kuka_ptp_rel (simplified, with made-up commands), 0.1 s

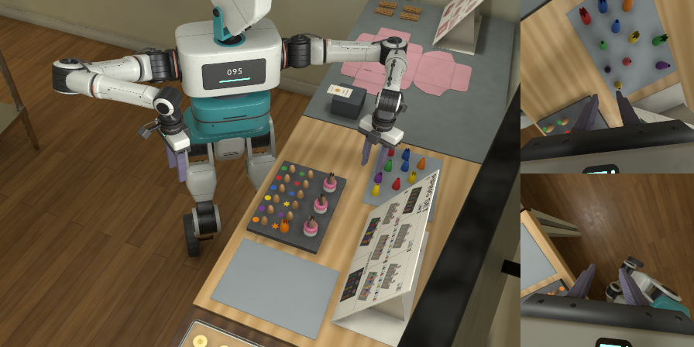R joints 124 52 -109 118 -68 88 132, 381 -220 176, 0 0 -100, -94 -34 0, 57. L joints 106 74 -101 105 96 -93 -24, 420 398 114, 1 -1 -100, 81 58 0, 42. Torso joints 294. Base. Camera 1446 -227 1223, -68 17 -71, 22 98 2

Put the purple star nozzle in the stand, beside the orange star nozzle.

L: PTP_REL {A1 -0.92, A2 2.83, A3 -0.13, A4 0.06, A5 -1.13, A6 0.94, A7 -2.92}
